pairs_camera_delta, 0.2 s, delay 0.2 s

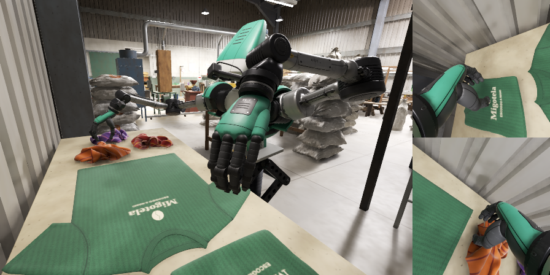R -502 0 1000, -2 96 29, -88 12 -46, 45, tips 16 19 124, 21 78 125, 4 81 125, -12 83 122, -28 85 109. L 44 64 356, 2 94 34, 55 -29 78, 44, tips 16 -20 124, 21 -77 125, 4 -81 125, -12 -82 122, -28 -85 109. Base. Camera 1268, 1 -96 -29

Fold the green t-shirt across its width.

R: position x=-3 y=+17 z=-2 grip=+9 thumb thumb_x=-1 thumb_y=-8 thumb_z=+1 index index_x=+0 index_y=+4 index_z=+0 middle middle_x=+0 middle_y=+1 middle_z=+0 ring ring_x=+0 ring_y=+0 ring_z=+0 little little_x=+0 little_y=+0 little_z=+0 | L: position x=-81 y=+38 z=+34 rotation rx=-1.2 ry=+8.2 rz=+3.8 grip=+10 thumb thumb_x=+0 thumb_y=+8 thumb_z=+1 index index_x=+0 index_y=-5 index_z=+0 middle middle_x=+0 middle_y=-1 middle_z=+0 ring ring_x=+0 ring_y=+0 ring_z=+0 little little_x=+0 little_y=+0 little_z=+0 | base forward=+0 left=+0 turn_left=+0.0
